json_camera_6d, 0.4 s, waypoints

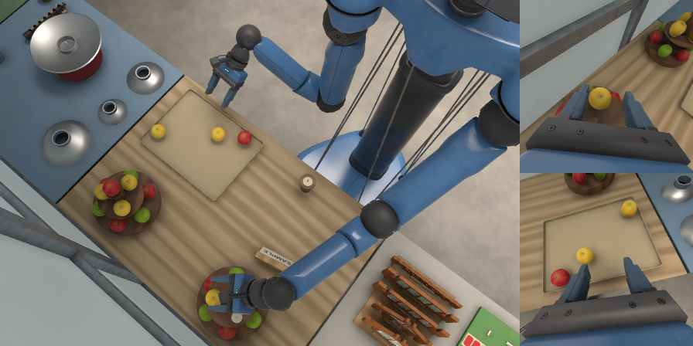R -137 -245 1426, -47 70 54, -72 -65 23, 61. L -116 321 1172, -71 19 68, 7 -94 33, 61. Base. Camera 1373, 0 -33 -94
{"right": {"position": [-0.137, -0.245, 1.426], "rotation": [-0.514, 0.282, -0.810, -0.721, -0.654, 0.230], "gripper": 0.061}, "left": {"position": [-0.116, 0.321, 1.172], "rotation": [-0.697, -0.282, -0.659, 0.067, -0.941, 0.331], "gripper": 0.061}, "base": [0.000, 0.000, 0.000]}

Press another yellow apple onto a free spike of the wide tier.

{"right": {"position": [-0.137, -0.154, 1.433], "rotation": [-0.295, 0.403, -0.867, -0.915, -0.381, 0.134], "gripper": 0.061}, "left": {"position": [0.012, 0.223, 1.188], "rotation": [-0.716, -0.276, -0.641, 0.070, -0.942, 0.327], "gripper": 0.061}, "base": [0.000, 0.000, 0.000]}
